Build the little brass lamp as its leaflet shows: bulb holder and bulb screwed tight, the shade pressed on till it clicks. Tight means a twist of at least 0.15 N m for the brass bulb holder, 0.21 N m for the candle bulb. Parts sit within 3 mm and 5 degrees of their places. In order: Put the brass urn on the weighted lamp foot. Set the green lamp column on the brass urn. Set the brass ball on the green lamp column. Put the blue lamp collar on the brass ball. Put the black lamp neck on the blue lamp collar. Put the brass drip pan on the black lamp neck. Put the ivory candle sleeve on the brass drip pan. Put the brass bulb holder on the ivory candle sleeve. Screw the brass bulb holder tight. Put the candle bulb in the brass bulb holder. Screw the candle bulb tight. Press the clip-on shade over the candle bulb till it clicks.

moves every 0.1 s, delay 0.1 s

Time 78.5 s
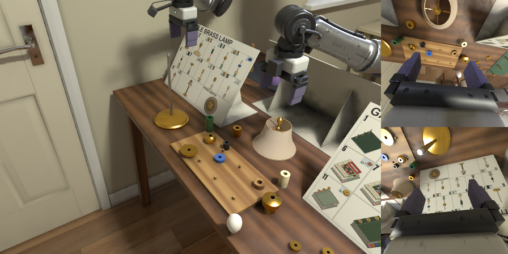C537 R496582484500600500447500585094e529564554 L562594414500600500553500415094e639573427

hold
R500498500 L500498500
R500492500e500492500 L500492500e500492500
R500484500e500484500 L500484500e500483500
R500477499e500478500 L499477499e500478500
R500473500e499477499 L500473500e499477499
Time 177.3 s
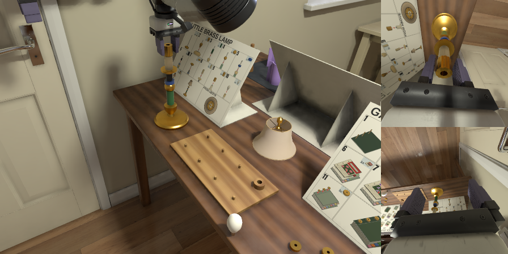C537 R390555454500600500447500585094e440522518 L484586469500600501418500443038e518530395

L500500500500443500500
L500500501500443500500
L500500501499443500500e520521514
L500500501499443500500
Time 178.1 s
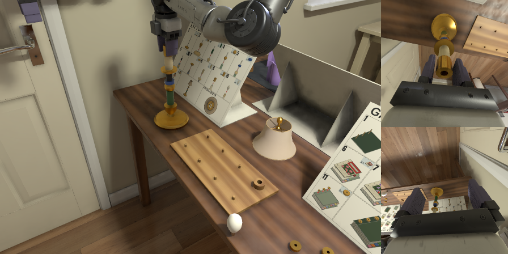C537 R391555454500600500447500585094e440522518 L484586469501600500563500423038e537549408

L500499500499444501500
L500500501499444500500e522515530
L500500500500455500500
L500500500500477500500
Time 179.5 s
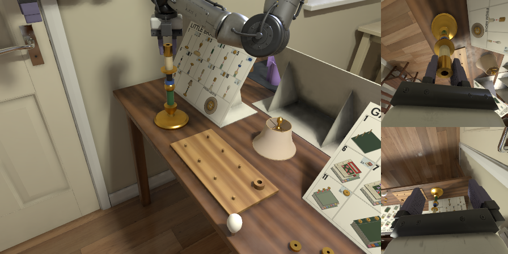C537 R391555454500600500447500585094e440522518 L484586469500600500600500504029e549557423

L500500500500535500500e486491479
L500500500500551500490
L500500500500556500500
L500500500500557500500e476482472
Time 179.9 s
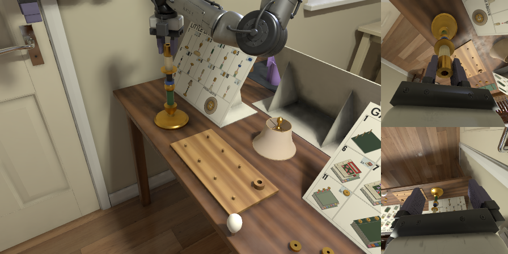C537 R391555454500600500447500585094e440522518 L484586469500600500593500463029e544554416

L500500500500557500500
L500500500500557500500
L501500500500557500500e476478479
L501500500500557500500
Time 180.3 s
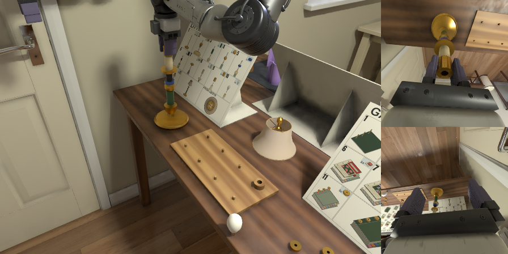C537 R391555454500600500447500585094e440522518 L484586469500600500535500407029e534547405

L501500500500557500500
L501500500500557500500
L501500500500557500500
L500500499500557500500e477474489
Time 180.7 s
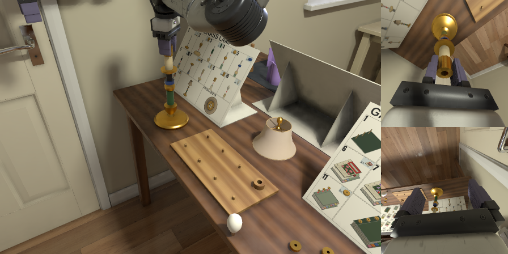C537 R390555454500600500447500585094e440522518 L484586469500600500456500410029e525537399

L500500499500557500500
L500500499500557500500
L500500499500557500500
L500500499500557500500
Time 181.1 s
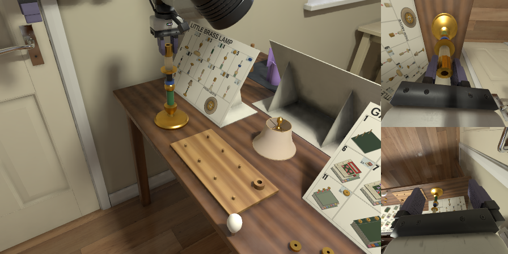C537 R391555454500600500447500585094e440522518 L484587470500600500404500472029e516527395

L500500499500557500500
L500500499500556500500
L500500499500557500500e480473503
L500500499499557500500
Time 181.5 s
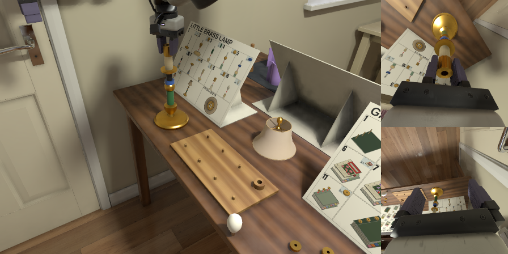C537 R391555454500600500447500585094e440522518 L484587470500600501414500551029e508517394

L499500499499557501500
L499500499500557501500
L499500499500557501500
L499500499500557501500
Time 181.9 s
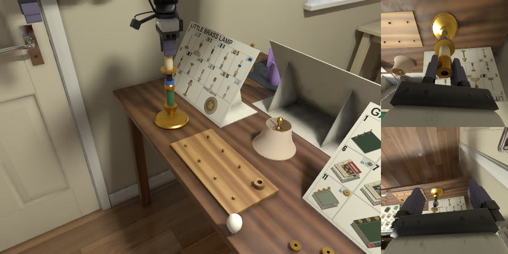C537 R391555454500600500447500585094e440522518 L484587469500600500478500598029e501507396

L499500500500557501500
L499500500500557501500
L499500500500558501500
L499500500500545501500
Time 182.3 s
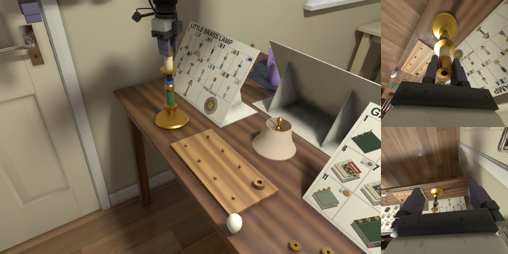C537 R391555454500600500447500585094e440522518 L484587469501600500557500582029e495497401

L499500500500523501500
hold
hold
L499500500500500501515
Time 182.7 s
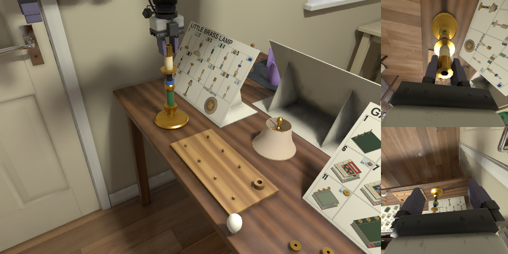C537 R391555454500600500447500585094e440522518 L484587469501600500585500553029e493493403

L499500500500500501509
hold
hold
L500500501500496500500
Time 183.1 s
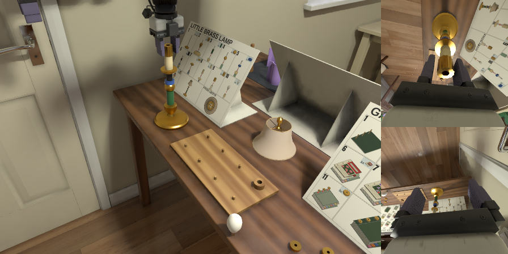C537 R391555454500600500447500585094e440522518 L484587469500600500585500553044e493493403

L501500501500477500500
L500500501500457500500
L500500501500447500500
L500500500500445500500
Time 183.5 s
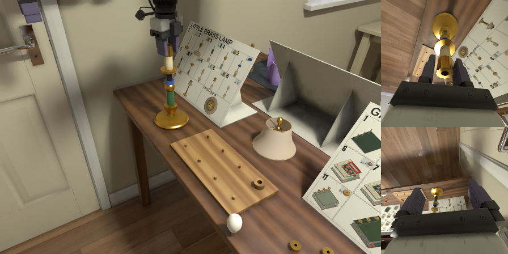C537 R391555454500600500447500585094e440522518 L484587469500600500557500582038e494496401

L500500500500444501500
L500500500500444501500
L500500500500444500500
L500500500500444500500
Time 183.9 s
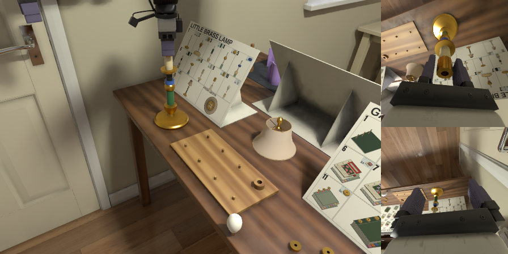C537 R391555454500600500447500585094e440522518 L484586469500600500481500598038e500506397

L500501500500444500500e514521495
L501501501500444500500
L500500500500444500500
L500500500500445500500
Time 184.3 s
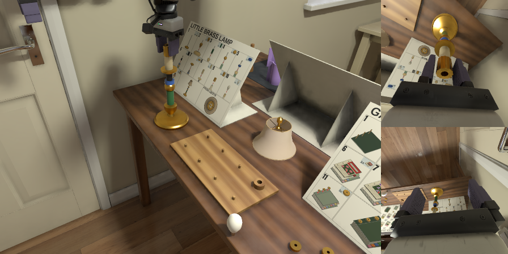C537 R391555454500600500447500585094e440522518 L484587469500600500416500554038e506515395

L500501500500445500500
L500500500500444500500
L500500500499444500500
L500500500499444500500
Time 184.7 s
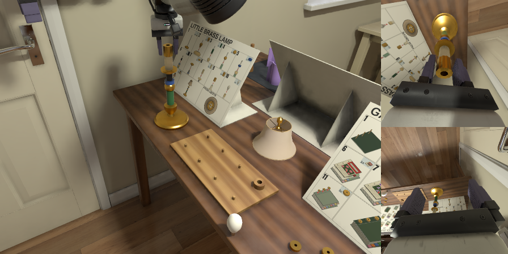C537 R391555454500600500447500585094e439522518 L484586469500600501403500476038e514525395

L500501501500444500500
L501501500500444500500e520521507
L501500500500445500500
L500500500500445501500
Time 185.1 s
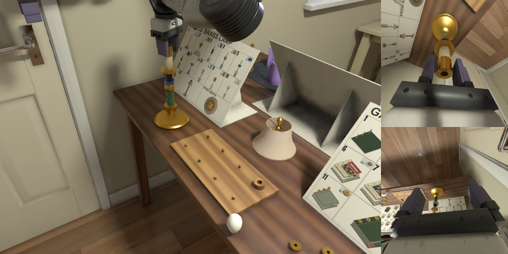C537 R391555454500600500447500585094e439522518 L484587469501600500450500414038e523535397

L500500500500444500500
L500500500500444500500
L500500501499444500500e521520518
L500501501499445500500
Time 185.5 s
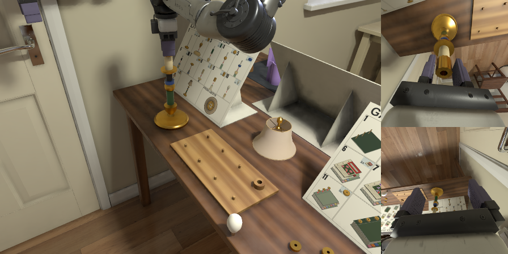C537 R391555454500600500447500585094e440522518 L484587469500600500528500404038e532545403

L500500500500445500500
L500500500500448500500
L500500500500466500500
hold
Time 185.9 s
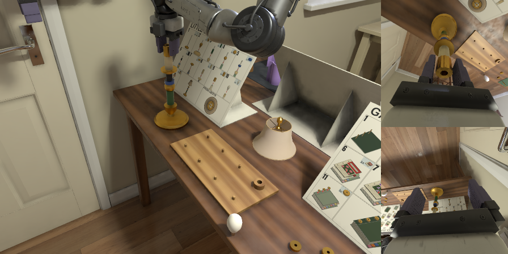C537 R391555454500600500447500585094e440522518 L484587469501600501586500449038e542552412

hold
L500500500
hold
hold
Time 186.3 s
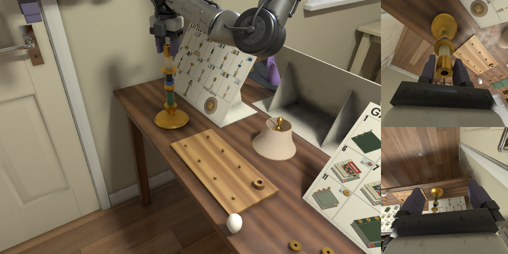C537 R391555454500600500447500585094e440522518 L484587469500600501588500453038e543553414

hold
L501500501
hold
hold
hold
L500500500500500500485
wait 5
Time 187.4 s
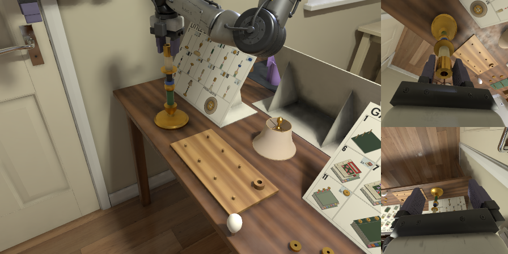C537 R391555454500600500447500585094e440522518 L484587469500600500588500453038e543554414

hold
hold
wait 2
L500500500500503500500
L500500500500522500490e488492487
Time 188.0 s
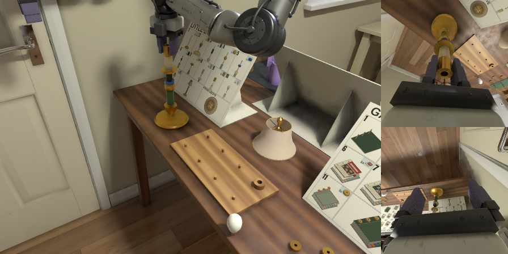C537 R391555454500600500447500585094e440522518 L484587470500600501588500453030e543554414

L500500500500543500500
L500500500500554500500
L500500500500556501500
L500500500500556501500e476478479
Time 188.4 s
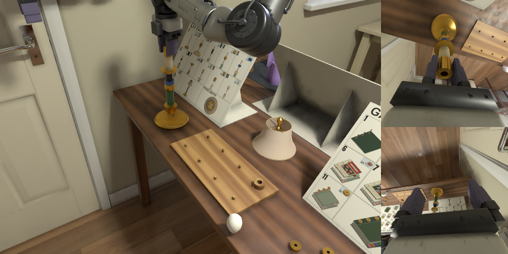C537 R391555454500600500447500585094e440522518 L484587469500600500554500416029e537549407

L500500500500556500500
L500500500500556500500
L500500500500556500500
L500500501500555500500
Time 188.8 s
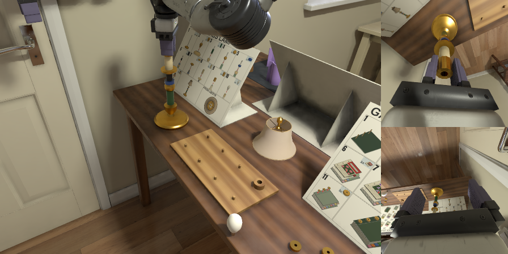C537 R391555454500600500447500585094e440522518 L484587469500600500477500403029e527540400

L500500501500555500500e477475491
L500500501500556500500
L500500501500556500500
L500500501500556500500
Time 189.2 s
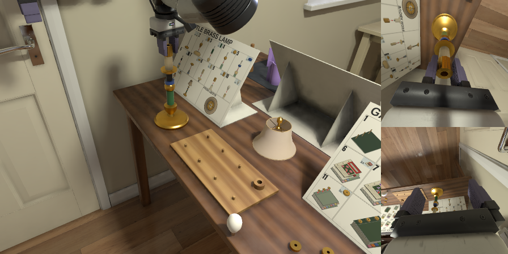C537 R390555454500600500447500585094e440522518 L484587469500600500414500449029e518530396

L500500501500556500500
L500500501500556500500
L501500501500556500500e480474501
L501500501500556500500
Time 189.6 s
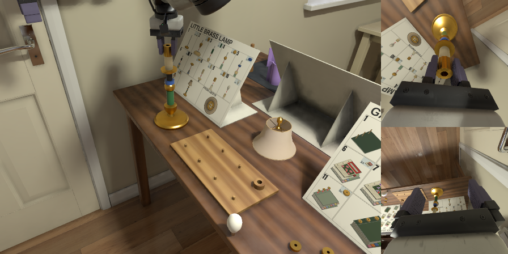C537 R390555454500600500447500585094e440522518 L484587469500600500404500527029e510520394

L501500501500556500500
L501500501500556500500
L501500501500555500500
L501500501500555500500
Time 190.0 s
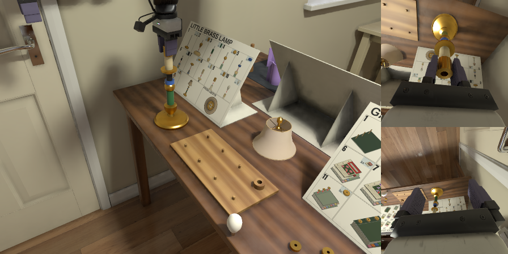C537 R390555454500600500447500585094e439522518 L484587469500600500453500588029e503510396

L501500500500556500500
L501500500500556500500
L501500500500556500500
L501500500500556500500
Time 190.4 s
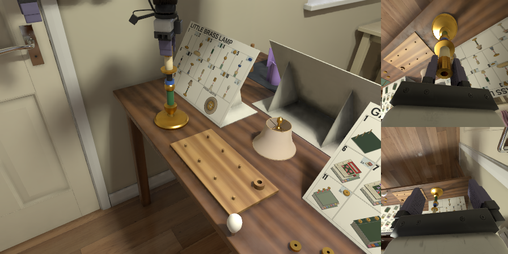C537 R390555454500600500447500585094e440522518 L484587469500600500531500595029e497501399

L501500500500552500500
L501500499500533500500
L501500499500513500500
hold
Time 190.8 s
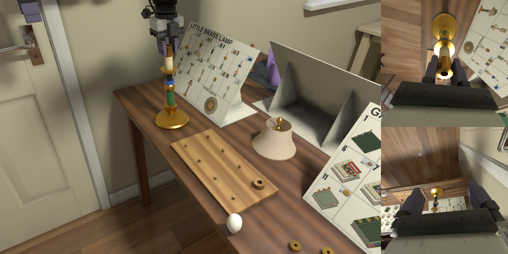C537 R390555454500600500447500585094e440522518 L484587470500600500584500555029e493493403

hold
L501500499500500500514
L501500499500500500509
hold
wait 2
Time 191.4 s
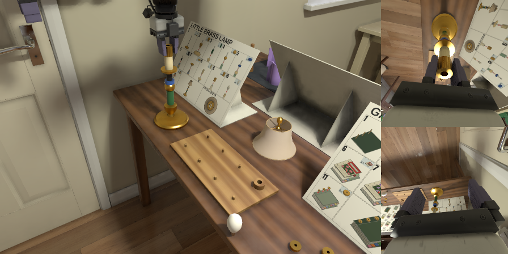C537 R390555454500600500447500585094e439522518 L484587470500600500585500552029e492493403

hold
L499499501500496500500
L499500501500477500500
L500500500500457500500e508514491
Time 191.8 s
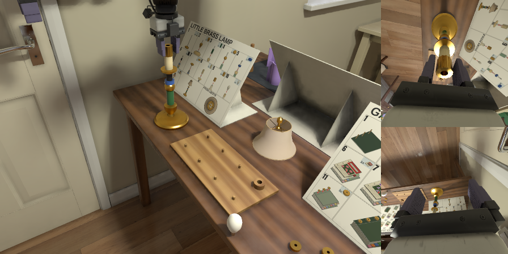C537 R391555454500600500447500585094e439522518 L484587469500600500584500554038e493493403

L500500500500446500500
L500500500500444500500
L500501500500444500500
L500500500500444500500
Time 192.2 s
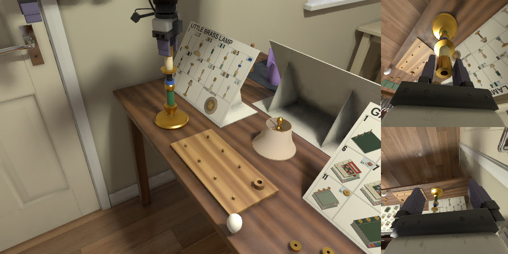C537 R391555454500600500447500585094e440522518 L484587470500600500530500595038e497500399

L500500500500444500500
L500500500500445500500
L500501500499445500500
L500500500499444500500
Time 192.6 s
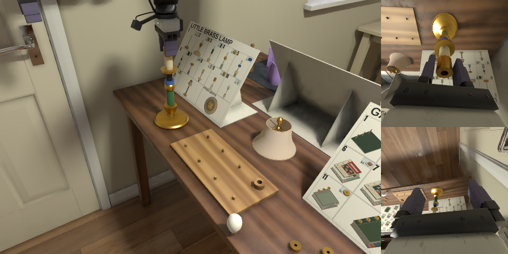C537 R391555454500600500447500585094e440522518 L484587469500600501452500588038e503510396

L500500500500444500500
L500500500500444501500e516522498
L500501500500444500500
L500500501500444500500
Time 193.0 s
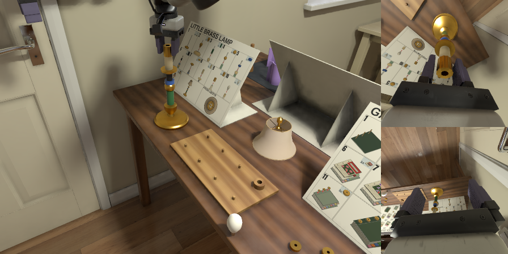C537 R391555454500600500447500585094e440522518 L484587469500600500404500526038e510520394

L501500500500444500500
L501500500500445500500
L500501500500445500500
L500501500499444500500e519521508
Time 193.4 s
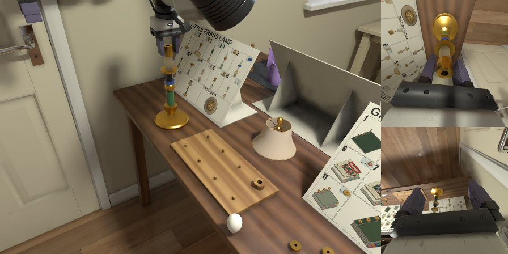C537 R391555454500600500447500585094e439522518 L484587469500600501414500449038e518530396

L500501500499444500500
L500500500500444500500
L500500500500444500500
L501500500500445500500
